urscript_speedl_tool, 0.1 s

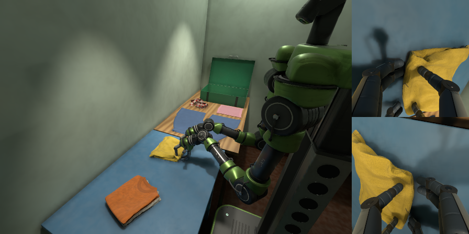R 86 711 940, -33 94 7, 94 34 -7, 27, tips 0 -24 145, 12 20 146, -12 21 146. L 45 711 825, -32 94 12, -88 -34 32, 28, tips 0 23 145, 12 -22 146, -12 -21 147. Base. Camera 742, 1 46 89, 100 -2 0

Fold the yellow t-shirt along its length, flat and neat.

speedl(in_tool([-0.002, 0.008, -0.006, 0.00, 0.00, 0.00]), a=5) # right
rq_move(184) # right
set_thumb([0.000, 0.000, 0.000]) # right
set_index([0.000, 0.000, 0.000]) # right
set_middle([0.000, -0.009, 0.003]) # right
speedl(in_tool([-0.004, -0.013, -0.007, 0.00, 0.00, 0.00]), a=5) # left
rq_move(183) # left
set_thumb([0.000, -0.012, 0.000]) # left
set_index([0.000, 0.010, 0.004]) # left
set_middle([0.000, 0.013, 0.004]) # left
set_base([0.000, 0.000, 0.00])
